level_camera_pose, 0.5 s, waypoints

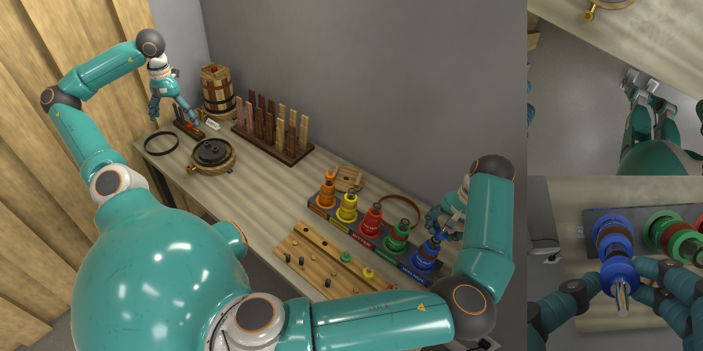R 437 701 440, -3 100 3, -71 -4 70, 21, tips 0 -18 144, 12 21 146, -12 19 146. L -307 554 788, 0 100 0, 94 0 -33, 126, tips 0 75 145, 12 -74 147, -12 -74 147. Base. Camera 1726, -4 72 69, 100 5 0
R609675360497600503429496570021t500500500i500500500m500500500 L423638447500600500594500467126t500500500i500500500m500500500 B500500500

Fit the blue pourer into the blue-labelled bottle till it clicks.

R609680360497600503429496570006t500523489i500480492m500480492
